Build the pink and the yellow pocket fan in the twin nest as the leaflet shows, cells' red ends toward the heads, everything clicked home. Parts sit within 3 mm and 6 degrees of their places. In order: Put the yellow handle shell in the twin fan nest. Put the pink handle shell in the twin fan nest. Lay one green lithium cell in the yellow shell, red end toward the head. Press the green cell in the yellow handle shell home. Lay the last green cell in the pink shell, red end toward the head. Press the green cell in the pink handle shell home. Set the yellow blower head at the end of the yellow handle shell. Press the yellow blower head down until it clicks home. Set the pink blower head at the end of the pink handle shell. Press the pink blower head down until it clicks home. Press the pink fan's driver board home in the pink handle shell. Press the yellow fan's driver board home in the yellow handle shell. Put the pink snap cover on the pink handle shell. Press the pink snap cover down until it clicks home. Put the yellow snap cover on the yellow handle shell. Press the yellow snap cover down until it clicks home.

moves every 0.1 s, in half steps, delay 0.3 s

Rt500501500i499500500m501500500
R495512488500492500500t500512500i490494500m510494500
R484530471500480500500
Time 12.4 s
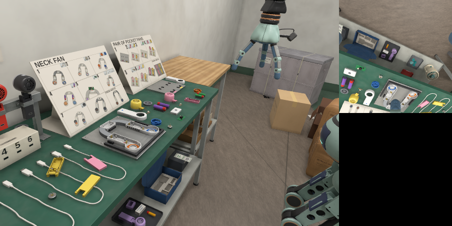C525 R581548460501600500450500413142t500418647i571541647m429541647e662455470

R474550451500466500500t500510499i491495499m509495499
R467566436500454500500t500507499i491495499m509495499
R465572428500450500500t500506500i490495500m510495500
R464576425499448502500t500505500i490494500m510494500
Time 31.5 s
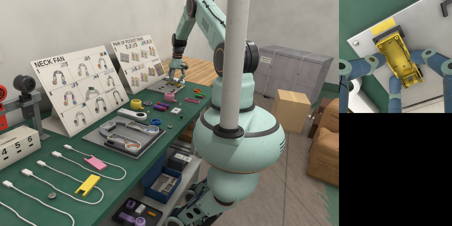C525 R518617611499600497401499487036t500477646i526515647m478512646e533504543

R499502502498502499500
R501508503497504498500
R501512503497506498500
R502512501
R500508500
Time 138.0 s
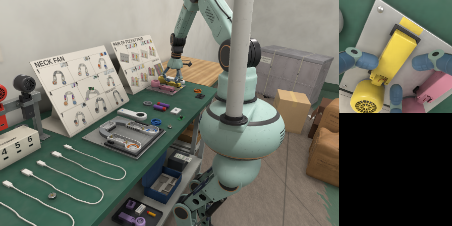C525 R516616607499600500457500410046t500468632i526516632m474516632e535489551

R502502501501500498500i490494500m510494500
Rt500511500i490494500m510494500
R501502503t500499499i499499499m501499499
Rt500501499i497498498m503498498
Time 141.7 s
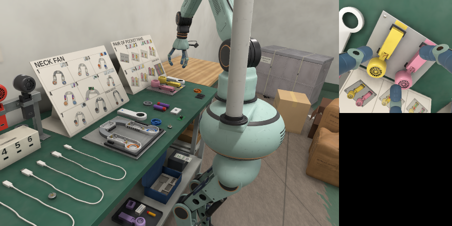C525 R522586605500600501457501410069t500458645i538521645m463522645e542472538

hold
hold
hold
hold
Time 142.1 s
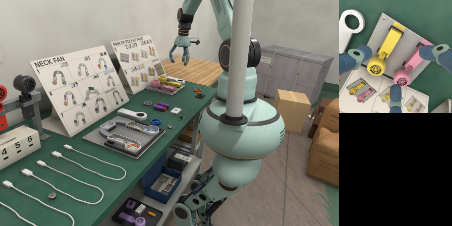C525 R523583605500600500457500410070t500457646i538521645m463522645e543470537

hold
hold
hold
hold
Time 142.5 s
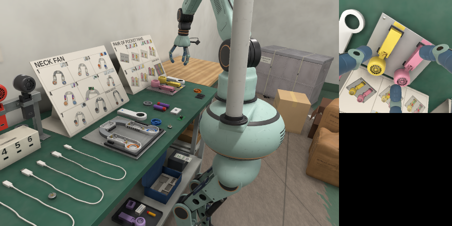C525 R523583605500600500457500410070t500457646i538521645m463522645e543470537

hold
hold
hold
hold
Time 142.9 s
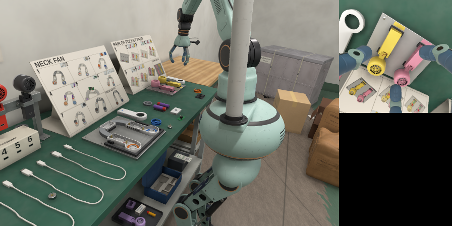C525 R523583605500600500457500410070t500457646i538521645m463522645e543470537

done
